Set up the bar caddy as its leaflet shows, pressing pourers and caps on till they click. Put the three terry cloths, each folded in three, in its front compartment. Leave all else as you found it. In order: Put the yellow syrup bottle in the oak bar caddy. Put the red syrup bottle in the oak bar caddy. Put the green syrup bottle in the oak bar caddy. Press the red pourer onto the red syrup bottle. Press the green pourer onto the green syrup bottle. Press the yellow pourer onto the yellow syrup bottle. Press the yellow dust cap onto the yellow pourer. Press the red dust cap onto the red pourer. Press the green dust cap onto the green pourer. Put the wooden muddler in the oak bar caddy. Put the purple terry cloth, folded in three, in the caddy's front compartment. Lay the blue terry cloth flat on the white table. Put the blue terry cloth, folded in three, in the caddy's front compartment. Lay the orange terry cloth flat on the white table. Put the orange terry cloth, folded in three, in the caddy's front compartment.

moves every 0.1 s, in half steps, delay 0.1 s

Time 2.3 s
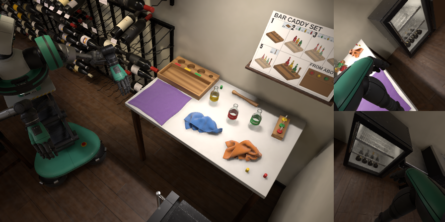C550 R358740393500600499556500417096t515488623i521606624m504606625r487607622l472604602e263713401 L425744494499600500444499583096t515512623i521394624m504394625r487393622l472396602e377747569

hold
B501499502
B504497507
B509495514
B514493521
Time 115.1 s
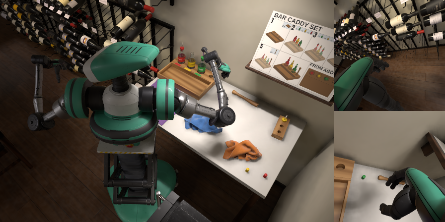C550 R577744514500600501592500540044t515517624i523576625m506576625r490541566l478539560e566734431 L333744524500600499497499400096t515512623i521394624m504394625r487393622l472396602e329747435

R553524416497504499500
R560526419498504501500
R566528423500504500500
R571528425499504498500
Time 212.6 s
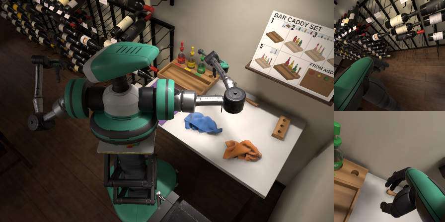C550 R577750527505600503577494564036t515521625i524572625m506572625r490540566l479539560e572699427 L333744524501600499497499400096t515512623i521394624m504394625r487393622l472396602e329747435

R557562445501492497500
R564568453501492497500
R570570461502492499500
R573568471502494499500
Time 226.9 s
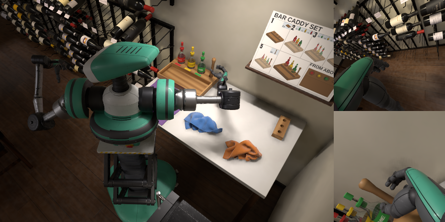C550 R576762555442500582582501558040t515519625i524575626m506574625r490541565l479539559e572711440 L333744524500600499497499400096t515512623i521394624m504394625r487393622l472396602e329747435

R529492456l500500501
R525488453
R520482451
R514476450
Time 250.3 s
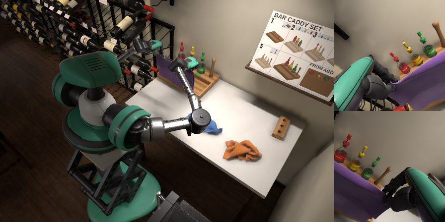C550 R532732520523594527560465572001t515535625i525550626m506552627r490543556l478542551e531714410 L487732559522594527440535428000t515462625i524449626m506448626r490457556l478458551e389742522

R526480525 L526482525
R524484524504500498500 L524484524503500496500
R522486520e498486513 L520486521
R514492513e498492505 L512492514
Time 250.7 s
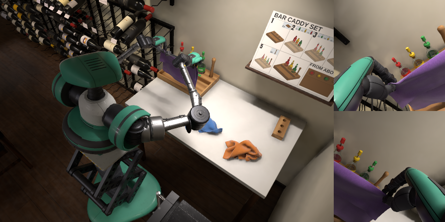C550 R537728526524593528560463571001t515535625i525550626m506552627r490543556l478542551e530713414 L492728564523593528441537428000t515462625i524449626m506448626r490457556l478458551e395739523

hold
hold
hold
hold
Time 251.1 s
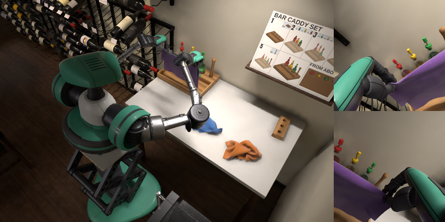C550 R538727527524593528559463571001t515535625i525550626m506552627r490543556l478542551e530712415 L493728565524593529441537428000t515462625i524449626m506448626r490457556l478458551e396737523

hold
hold
hold
hold
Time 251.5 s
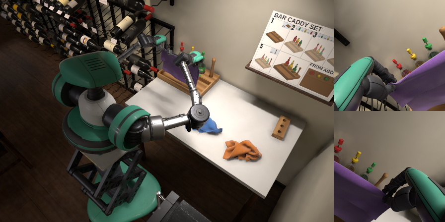C550 R539727527524593528560463571001t515535625i525550626m506552627r490543556l478542551e530712415 L493728565524593529441537428000t515462625i524449626m506448626r490457556l478458551e396737523

hold
hold
hold
hold
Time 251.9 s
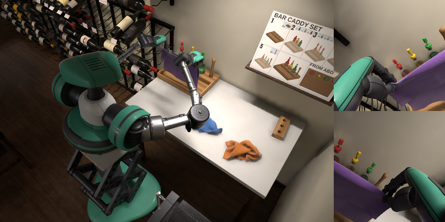C550 R539727527524593528560463571001t515535625i525550626m506552627r490543556l478542551e530712415 L493728565524593529441537428000t515462625i524449626m506448626r490457556l478458551e396737523

hold
hold
hold
hold
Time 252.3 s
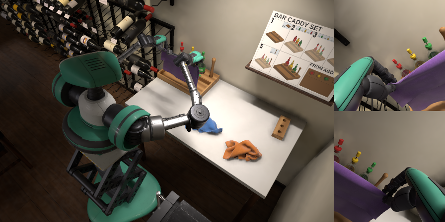C550 R539727527524593528560463571001t515535625i525550626m506552627r490543556l478542551e530712415 L493728565524593529441537428000t515462625i524449626m506448626r490457556l478458551e396737523

hold
hold
hold
hold
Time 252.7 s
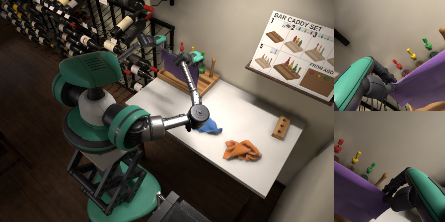C550 R539727527524593528560463571001t515535625i525550626m506552627r490543556l478542551e530712415 L493728565524593529441537428000t515462625i524449626m506448626r490457556l478458551e396737523

hold
hold
hold
hold
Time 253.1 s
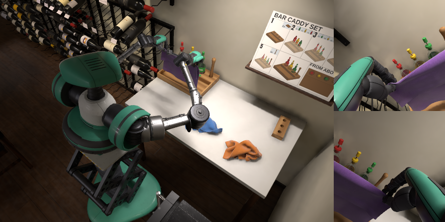C550 R539727527524593528560463571001t515535625i525550626m506552627r490543556l478542551e530712415 L493728565524593529441537428000t515462625i524449626m506448626r490457556l478458551e396737523

hold
hold
hold
hold
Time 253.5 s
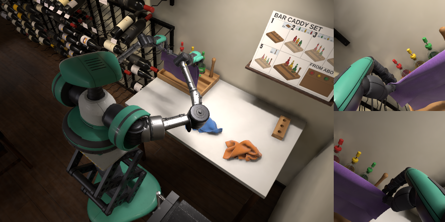C550 R539727527524593528560463571001t515535625i525550626m506552627r490543556l478542551e530712415 L493728565524593529441537428000t515462625i524449626m506448626r490457556l478458551e396737523

hold
hold
hold
hold
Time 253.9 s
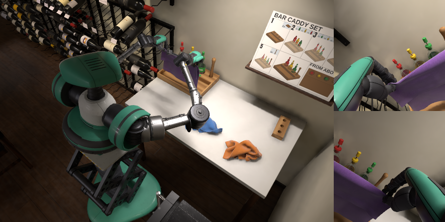C550 R539727527524593528560463571001t515535625i525550626m506552627r490543556l478542551e530712415 L493728565524593529441537428000t515462625i524449626m506448626r490457556l478458551e396737523

hold
hold
hold
R500508500 L501508502
R504516503 L502516504
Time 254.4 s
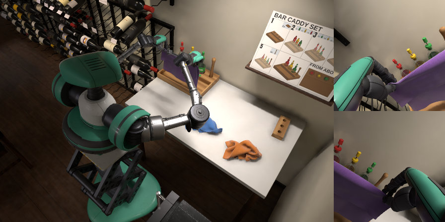C550 R539728527524593529560463571001t515535625i525550626m506552627r490543556l478542551e530712415 L493728565524593529441537428000t515462625i524449626m506448626r490457556l478458551e396737523

R505524504 L504524503
R505526504 L504526503
R505528504 L505528504
R505530504 L503530505
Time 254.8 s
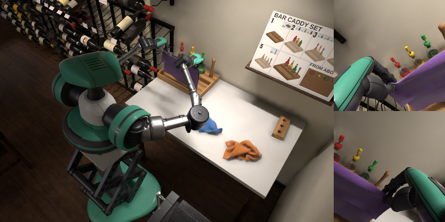C550 R539733528524593528560463571001t515535625i525550626m506552627r490543556l478542551e530714415 L494733566524593528441537428000t515462625i524449626m506448626r490457556l478458551e395739522

R504534503 L505532504
R505534504 L503536505
R505534504 L505536506
R505534506 L506534508
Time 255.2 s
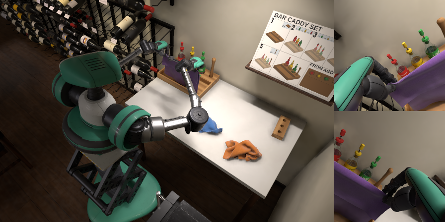C550 R540740529524593528559463571001t515535625i525550626m506552627r490543556l478542551e529717414 L495740567524593528441537428000t515462625i524449626m506448626r490457556l478458551e394742521

R511532512e497506506 L511532512
R516530519 L514528518
R519526524 L518526522
R522526525 L520526526
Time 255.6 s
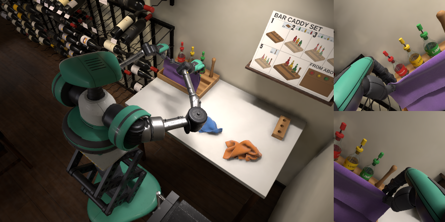C550 R543747532524593528559463571001t515535625i525550626m506552627r490543556l478542551e529719416 L497747570523593528441537428000t515462625i524449626m506448626r490457556l478458551e395744519

R522526525 L520528526
R521528523 L519528524
R518526522 L518528522
R520526521 L518526522
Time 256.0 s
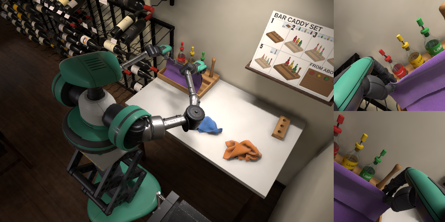C550 R548753537524593528559463571001t515535625i525550626m506552627r490543556l478542551e526721421 L502753576523593528441537428000t515462625i524449626m506448626r490457556l478458551e398743518

R517526520 L518526522
R517526520 L518524522
R517524520502500499500 L517524520
R517522520 L515524519
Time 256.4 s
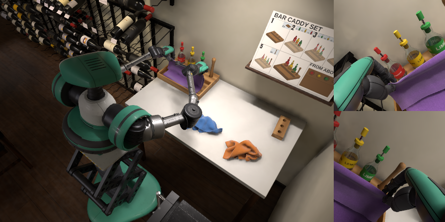C550 R551759542524593528559463572001t515535625i525550626m506552627r490543556l478542551e523723425 L506759580523593528441537428000t515462625i524449626m506448626r490457556l478458551e402742517

R516522519 L515522519
R515520517 L515520519
R515518517 L514518518
R515516515 L515516515
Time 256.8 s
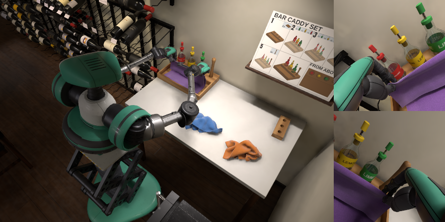C550 R555763546524593528559463572001t515535625i525550626m506552627r490543556l478542551e520724430 L509764585523593528441537428000t515462625i524449626m506448626r490457556l478458551e407740517

R512514514 L512514514
R510512511 L508514512
R505506506 L504508507
hold
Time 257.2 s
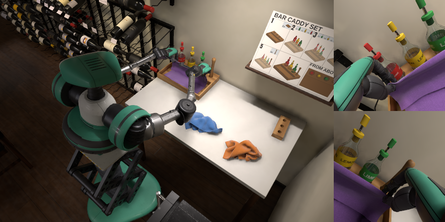C550 R557767549524593528559463572001t515535625i525550626m506552627r490543556l478542551e517724434 L512767587524593529441537428000t515462625i524449626m506448626r490457556l478458551e411737516

R500498500
hold
R499498498
R495498494 L496496497
R490498489502500499500e514498484 L494494492502500499500
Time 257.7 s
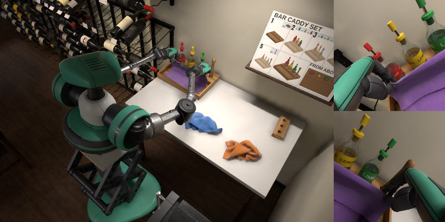C550 R557767549524593528559463571001t515536625i525550626m506552627r490543556l478542551e517724434 L512767587524593529441537428000t515462625i524449626m506448626r490457556l478458551e411737515

R488496486 L490494489
R486496482504500498500 L488496486502500499500e477512508
R484498481 L487496484501500497500
R483502480502500499500 L486500482501500497500
